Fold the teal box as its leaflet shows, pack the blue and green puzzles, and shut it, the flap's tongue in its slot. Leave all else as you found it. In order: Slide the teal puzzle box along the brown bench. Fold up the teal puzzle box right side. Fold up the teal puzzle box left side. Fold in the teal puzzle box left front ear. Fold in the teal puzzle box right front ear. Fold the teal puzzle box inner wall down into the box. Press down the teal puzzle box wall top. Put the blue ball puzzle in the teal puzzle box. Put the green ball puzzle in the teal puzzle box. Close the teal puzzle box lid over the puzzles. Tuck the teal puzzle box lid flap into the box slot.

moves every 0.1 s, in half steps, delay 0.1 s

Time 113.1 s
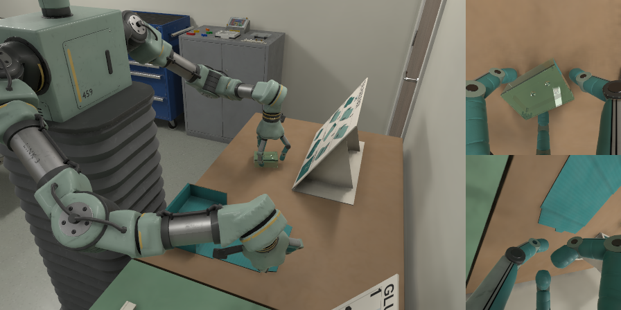C532 R526645384519587546533450580010t500500646i517509608m483510609e444597361 L540661514500600500600500493078t500547647i541476646m459477646e487610561

Lt500495500i496503500m504502500
Lt500495500i496502500m504502500
Lt500495500i496502500m504502500
Lt500495500i496502500m500499500
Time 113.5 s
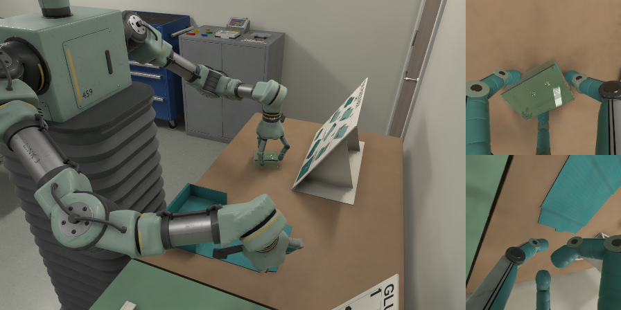C532 R526645384519587546533450580010t500500646i517509608m483510609e444597361 L540661514500600500600500493068t500541647i536479646m463479646e487610561

Lt500499500i499500500m501500500
Lt500488497i486508496m515509496
Lt500478492i472516489m530518489
Lt500470488i463521482m537522482
hold
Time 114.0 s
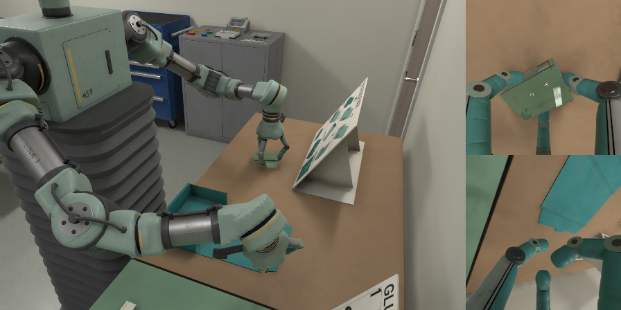C532 R526645384519587546533450580010t500500646i517509608m483510609e444597361 L540661514500600500600500493061t500537646i534481646m465480646e487610561

Lm536520482
Lt500473489
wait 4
L497496497
hold
hold
hold
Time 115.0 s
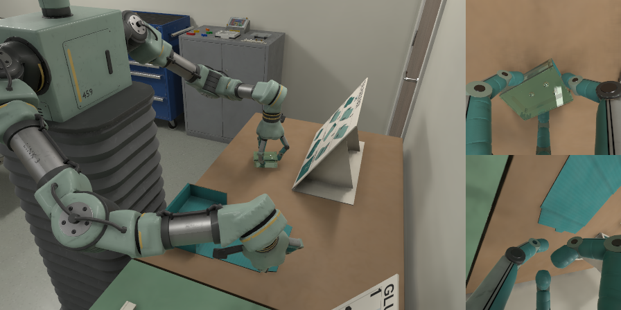C532 R526645384519587546533450580010t500500646i517509608m483510609e444597361 L540661514500600500600500493060t500536646i533481646m466481646e487610560

hold
L498466499e511490497
L499436497e522472505
L496400494e534448513
L486386485i464519482m537519482
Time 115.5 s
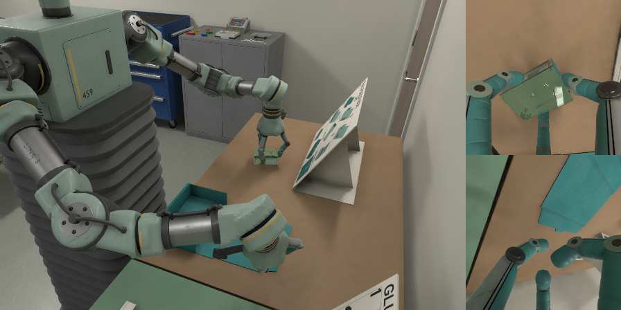C532 R526645384518587546533450580010t500500646i517509608m483510609e444597361 L540656514500600500600500493060t500535646i533481646m466481646e488609561

L467398460500506500500
L446426432500510500500
L429460407500514500500
L422480397500514500500
